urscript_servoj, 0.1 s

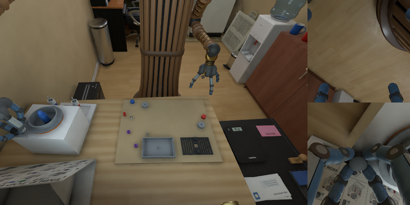R joints 58 87 -107 59 96 -75 -78, 741 -640 969, -3 0 -100, 21 98 0, 29, tips 0 -24 178, 23 1 178, -2 24 178, -25 -2 178. L joints 0 -46 9 138 0 -92 95, 200 323 752, 0 11 -99, 20 -97 -10, 195, tips 0 110 179, 110 0 179, 0 -110 179, -110 0 179. Torso joints 421. Base. Camera 1036 -111 1492, -65 4 -76, 1 100 4
servoj([1.0142, 1.5181, -1.8699, 1.0239, 1.6836, -1.3148, -1.3596]) # right
rq_move(218) # right
set_thumb([0.000, -0.024, 0.178]) # right
set_index([0.023, 0.001, 0.178]) # right
set_middle([-0.002, 0.024, 0.178]) # right
set_ring([-0.025, -0.002, 0.178]) # right
servoj([0.0072, -0.7975, 0.1496, 2.4025, 0.0024, -1.5998, 1.6647]) # left
rq_move(0) # left
set_thumb([0.000, 0.110, 0.179]) # left
set_index([0.110, 0.000, 0.179]) # left
set_middle([0.000, -0.110, 0.179]) # left
set_ring([-0.110, 0.000, 0.179]) # left
set_torso([0.421])
set_base([0.000, 0.000, 0.0000])

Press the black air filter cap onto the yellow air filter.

servoj([1.0174, 1.5121, -1.8715, 1.0240, 1.6796, -1.3070, -1.3651]) # right
rq_move(237) # right
set_thumb([0.000, -0.013, 0.172]) # right
set_index([0.004, 0.000, 0.169]) # right
set_middle([-0.001, 0.007, 0.169]) # right
set_ring([-0.008, 0.000, 0.170]) # right
servoj([0.0071, -0.7972, 0.1487, 2.4037, 0.0014, -1.6014, 1.6653]) # left
set_base([0.000, 0.000, 0.0004])
